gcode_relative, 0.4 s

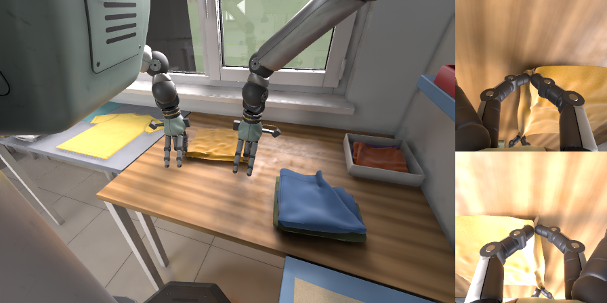R 442 -257 36, 3 9 -100, -98 18 -1, 0, tips 0 -5 142, 23 103 129, 0 13 145, -23 102 129. L 477 -17 36, 0 -10 -99, 99 -11 1, 0, tips 0 8 143, 23 -103 129, 0 -9 145, -23 -103 129. Base. Camera -160 -244 482, 81 8 -58, 6 -100 -5

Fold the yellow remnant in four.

T1 G91 G1 X-1.8 Y0.6 Z7.8
T2 G91 G1 X-2.1 Y-0.2 Z6.5
